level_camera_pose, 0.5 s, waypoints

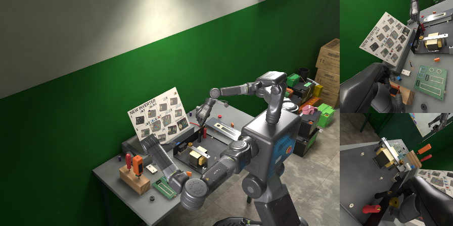R 201 1244 1638, -17 98 12, -53 1 -85, 11, tips 15 28 124, 15 63 125, 6 45 62, -10 43 56, -22 42 51. L -82 1102 1162, 0 100 0, 6 0 -100, 20, tips 17 -22 107, 17 -72 108, 6 -43 74, -10 -40 66, -21 -39 59. Base. Camera 1375, 0 57 82, 100 1 0
R550811659483598512447501415011t500500500i500500500m500500500r500500500l500500500 L479775541500600500506500400020t500500500i500500500m500500500r500500500l500500500 B500500500

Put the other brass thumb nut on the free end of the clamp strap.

R552809626479598500503501400000t501515496i502487496 L479775541500600500506500400021m500499500r500500499
